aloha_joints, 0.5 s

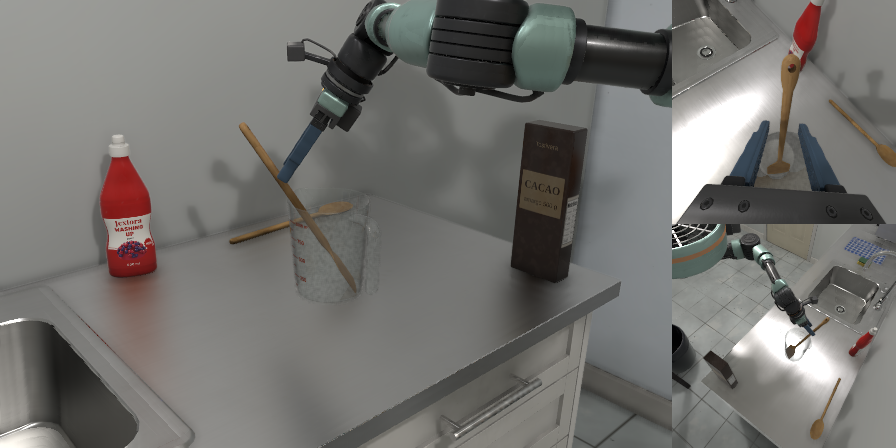R joints -1 97 92 90 -65 -77 97, 523 -372 206, 52 -19 -83, -20 -98 10, 42. Torso joints 669. Camera 542 569 464, -9 -93 -35, -100 9 0
[-0.010, 1.693, 1.606, 1.564, -1.129, -1.342, 1.687, 0.53, 0.669]

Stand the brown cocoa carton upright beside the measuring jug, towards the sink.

[0.024, 1.774, 1.526, 1.755, -1.239, -1.472, 1.645, 0.75, 0.670]
